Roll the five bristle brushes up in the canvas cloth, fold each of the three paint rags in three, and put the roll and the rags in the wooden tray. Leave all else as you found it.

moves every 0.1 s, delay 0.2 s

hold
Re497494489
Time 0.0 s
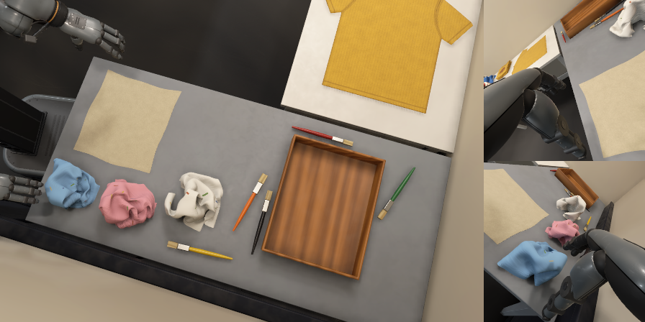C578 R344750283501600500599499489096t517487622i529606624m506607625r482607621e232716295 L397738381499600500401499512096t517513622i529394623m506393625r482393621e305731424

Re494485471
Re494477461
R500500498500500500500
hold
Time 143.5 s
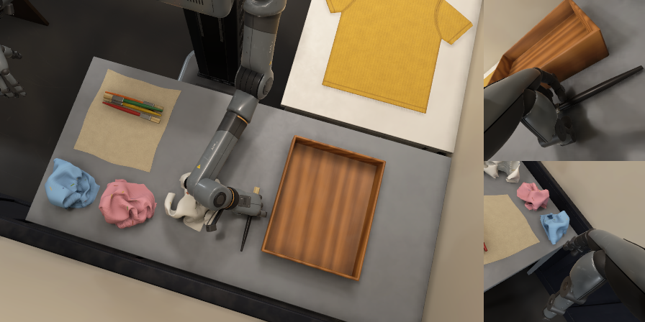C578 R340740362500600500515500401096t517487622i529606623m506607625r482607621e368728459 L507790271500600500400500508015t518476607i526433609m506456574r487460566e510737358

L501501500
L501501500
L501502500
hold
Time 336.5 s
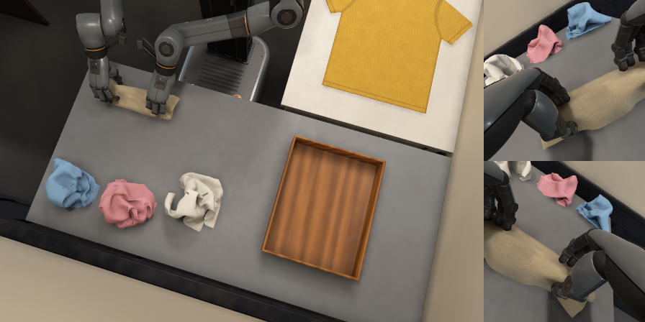C578 R397780367516598493478497403039t517520624i526573624m506578626r485573621e398717482 L430781360482598501523503597038t517480624i526427625m506424625r485427621e531718404

R496500488 L497501488m500501500
R496500488 L497500489
R497500489 L497500489
R497500489 L496501489
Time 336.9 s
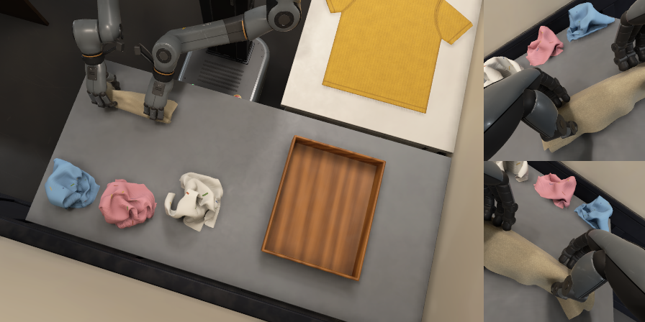C578 R395780362516598493478497403036t517520624i526573624m506573625r485573621e397718477 L428781355482598501523503597037t517480624i526427625m506426625r485427621e529717401

R496500488 L496501488
R496500488 L497501488
R497501489 L498501490
L499501494
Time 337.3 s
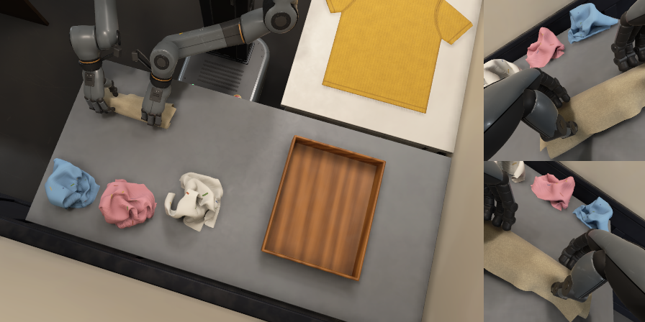C578 R394780357516598493478497403037t517520624i526573624m506573625r485573621e396718472 L427781350482598501523503597037t517480624i526427625m506427625r485427621e526716398

R500500498 Lt499499500
R500500500
Rt500501499 Lt499498499
hold
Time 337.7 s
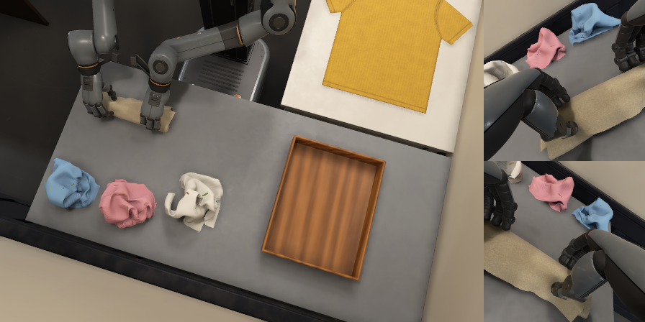C578 R393780354516598493478497403037t517520624i526573624m506573625r485573621e395719470 L426781347482598502523503597037t517480624i526427625m506427625r485427621e525716397

hold
Lt500499500
L500500500
Rt500500501
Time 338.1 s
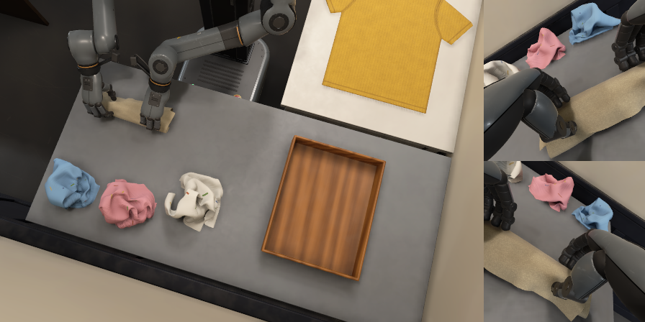C578 R393780354516598493478497403036t517521623i526573624m506573625r485573621e395719470 L426781347482598501523503597036t517479623i526427625m506427625r485427621e525716397

hold
hold
hold
Lt500500501
Rt500500499
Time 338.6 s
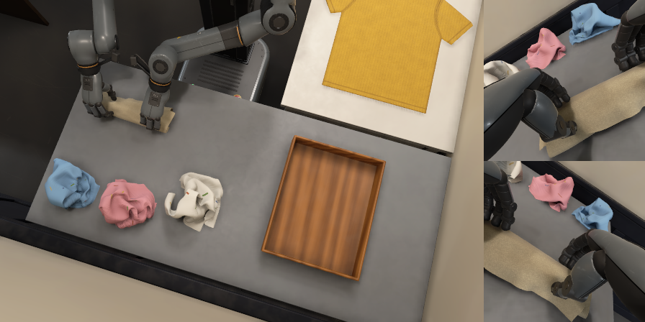C578 R393780354516598493478497403036t517520624i526573624m506573625r485573621e395719470 L426781347482598501523503597036t517479623i526427625m506427625r485427621e525716397

hold
hold
hold
hold
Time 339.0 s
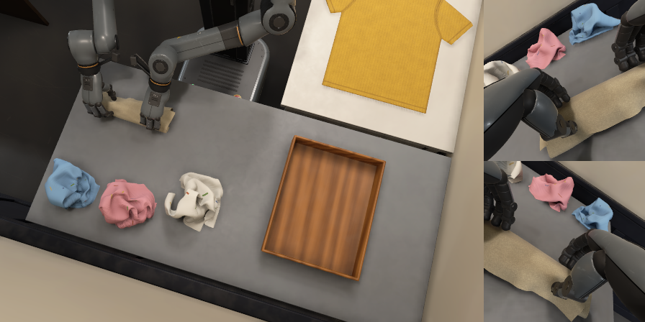C578 R393780354516598493478497403036t517520623i526573624m506573625r485573621e395719470 L426781347482598501523503597036t517479624i526427625m506427625r485427621e525716397

hold
Lt501500499
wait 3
R500498502505501498500 L499499499505500498500
R501497503510501497500 L499498498510500497500
